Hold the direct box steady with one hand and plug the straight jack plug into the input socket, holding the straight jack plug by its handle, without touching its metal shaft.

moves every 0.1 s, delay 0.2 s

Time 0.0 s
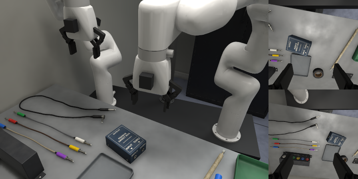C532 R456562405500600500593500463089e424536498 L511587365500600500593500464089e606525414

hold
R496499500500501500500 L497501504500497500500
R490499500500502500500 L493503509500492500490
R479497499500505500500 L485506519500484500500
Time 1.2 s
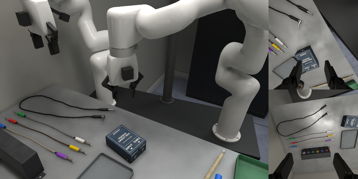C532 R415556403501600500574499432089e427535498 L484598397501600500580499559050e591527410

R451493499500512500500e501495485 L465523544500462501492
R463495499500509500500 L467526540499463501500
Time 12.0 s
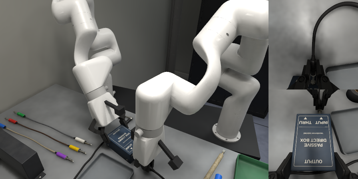C532 R483630376543582462434500425085e435528482 L509632346500600500434500425013e589529402

L495499504
R501502500 L495499505
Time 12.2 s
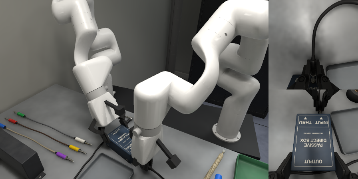C532 R483630376544582462434500425085e435528482 L508631347501600500434500425013e589529402

L494499505
R501502499 L493499506
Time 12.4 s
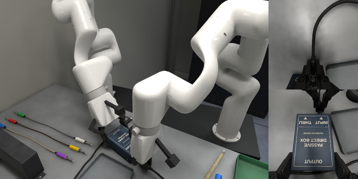C532 R483630376544581462434500425085e435528482 L508631347501600500434500425013e589529402

R501501499 L493499507
R502501499 L494499506500501501500
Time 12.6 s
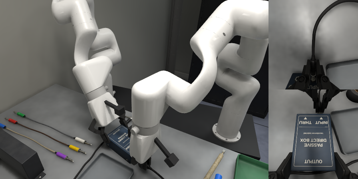C532 R483630376544581462434500425085e435528482 L507631348501600500434500425013e588529402

L492499507
R502501498499499500500 L491499509
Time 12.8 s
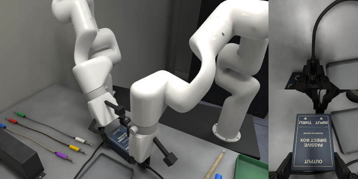C532 R483630376544581462434500425085e435528482 L507631348501600499434500425013e588529402

L490499510501501501500
R503500498 L489499511
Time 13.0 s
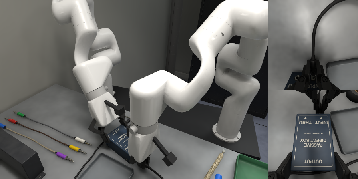C532 R483630376544581461434500425085e435528482 L506631348501600499434500425013e588529402

L488499512
L487498513
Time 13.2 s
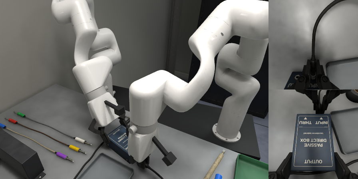C532 R483630376544581461433500425085e435528482 L506631349501600500434500425013e588529402

L490498510
hold
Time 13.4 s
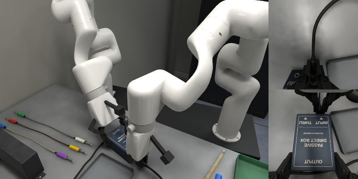C532 R483630376544581462434500425085e435528482 L504631350501600500434500425013e587529402

L493498508
hold
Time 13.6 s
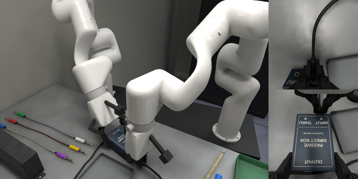C532 R483630376544581462433500425085e435528482 L504631350501600500434500425013e587529402

hold
L495499506
R502501499500499501500 L497499503
R501502500 L500500501501500501500
L502500499
R500502500
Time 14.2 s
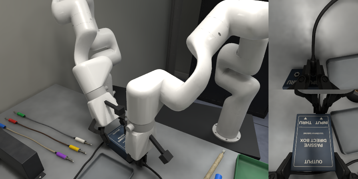C532 R483630376544581462433500425085e435528482 L504632350500600500433500425013e587529402

L502500498500500500500
hold
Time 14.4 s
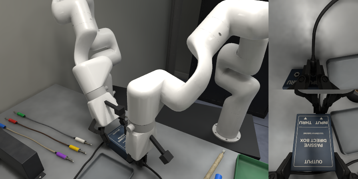C532 R483630376544582462434500425085e435528482 L504632350500600500434500425013e588529402

hold
R500500500500500500500
hold
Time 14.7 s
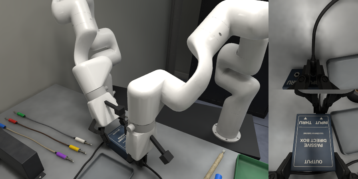C532 R483630376544581462434500425085e435528482 L504632350500600500433500425013e588529402

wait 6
R500500500500500500510 L501500498500500499521
hold
hold
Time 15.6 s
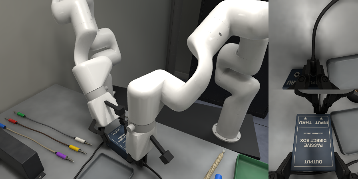C532 R483630376544581462434500425087e435528482 L505632350501600500433500425015e587529402

hold
hold
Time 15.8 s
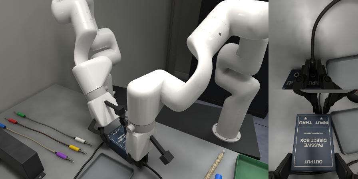C532 R483630376544581462434500425089e435528482 L505631349501600500434501425033e587529402

hold
L500499500
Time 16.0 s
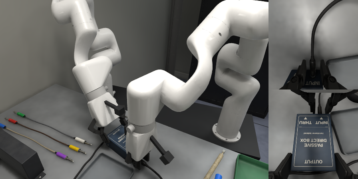C532 R483630376544581462434500425089e435528482 L505632350501600500433501425034e587529402

R500498500 L500495500
R500493500 L501489500
R500484501 L501479499
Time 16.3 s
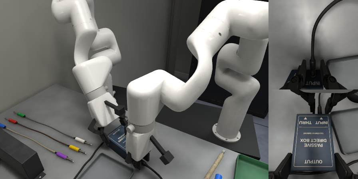C532 R483630376544581462434500425089e435528482 L505631350501600500433501425034e588529402

R499475502 L503470497
R497466503 L506461493
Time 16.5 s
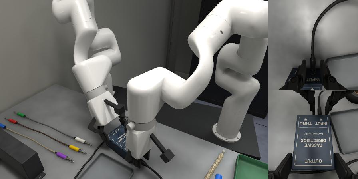C532 R483627376544581462434500425089e435529485 L505627350501600500433501425034e589529403

R495460504 L511458490
R492458507 L513461488
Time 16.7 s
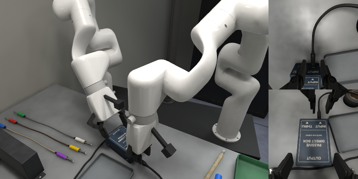C532 R482620377544581462434500425089e435530491 L506620348501600500433500425034e592528404

R490462508 L513468488
R491471507 L510477490
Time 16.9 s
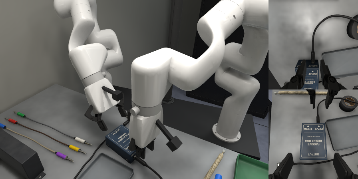C532 R480609378544581461434500425089e435532499 L510609345501600500434500425034e595527405

R495483505 L507485493
R498492503 L504494497
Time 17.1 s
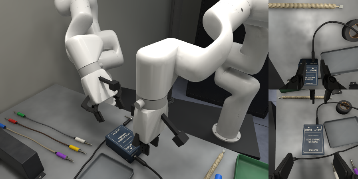C532 R479604380544581461434500425089e435534504 L512605343501600500433500425034e596527406

hold
hold
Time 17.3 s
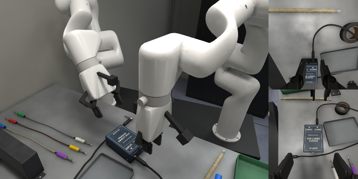C532 R478603380544581462434500425089e435535505 L512604343501600500433501425034e597527406

hold
hold
